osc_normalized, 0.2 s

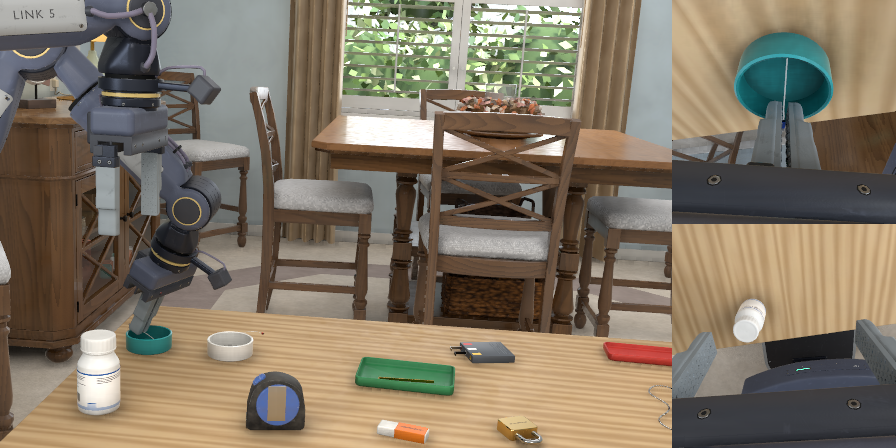R 437 89 273, 0 0 -100, 0 -100 0, 110. L 332 387 36, -41 12 -90, -28 -96 0, 3. Camera 789 -786 460, -13 97 -20, 99 14 5

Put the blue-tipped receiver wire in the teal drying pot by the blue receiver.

[0.000, 0.000, 0.000, 0.000, 0.000, 0.000, -1.00, 0.017, -0.005, -0.004, 0.021, 0.086, 0.000, 0.90]
